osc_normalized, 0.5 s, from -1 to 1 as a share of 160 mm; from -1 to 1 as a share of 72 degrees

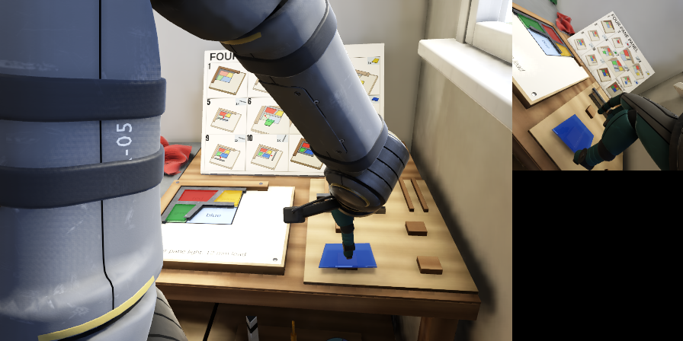R 407 -160 934, 16 -7 -98, 98 7 16, 47, tips 12 -2 103, 13 80 104, 5 37 62. Base. Camera -72 -123 1269, 88 16 -44, 14 -99 -7

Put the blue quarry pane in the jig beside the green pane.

[-0.002, -0.004, -0.006, 0.000, 0.000, 0.000, -0.20, 0.000, 0.000, 0.000, 0.006, 0.017, 0.008, 0.000, 0.001, 0.035, 0.000, 0.000, 0.000]
